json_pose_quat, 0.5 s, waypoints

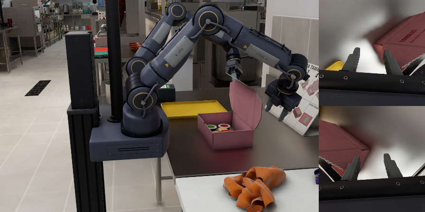R 541 -236 968, -1 53 -85, 54 -71 -45, 48. L 538 177 967, 0 -53 -85, -53 -72 45, 48. Base. Camera -1 -1405 1366, 10 95 -28, 99 -11 -2
{"right": {"position": [0.541, -0.236, 0.968], "rotation": [0.267, -0.922, -0.272, -0.075], "gripper": 0.048}, "left": {"position": [0.538, 0.177, 0.967], "rotation": [0.264, 0.925, -0.264, 0.075], "gripper": 0.048}, "base": [0.000, 0.000, 0.000]}

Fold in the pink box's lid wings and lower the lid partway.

{"right": {"position": [0.520, -0.237, 0.969], "rotation": [0.266, -0.921, -0.273, -0.076]}, "left": {"position": [0.509, 0.176, 0.967]}}
